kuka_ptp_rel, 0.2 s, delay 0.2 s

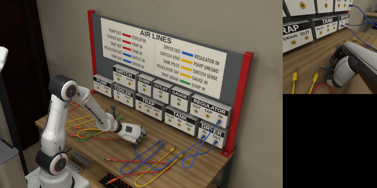R joints -1 14 135 62 -28 20, 629 -33 19, 47 26 -84, 48 -88 0, 11, tips 25 44 155, 25 92 157, 9 62 105, -14 57 94, -30 55 85. Torso joints 439. Base. Camera -510 -989 1251, 66 53 -53, 62 -78 0

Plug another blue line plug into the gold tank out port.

PTP_REL {A1 -0.26, A2 0.96, A3 -0.12, A4 0.01, A5 -0.66, A6 0.94}
GRIP(6.6)
SET_thumb({thumb_x 0.1, thumb_y 2.5, thumb_z 0.0})
SET_index({index_x 0.9, index_y -3.9, index_z 0.2})
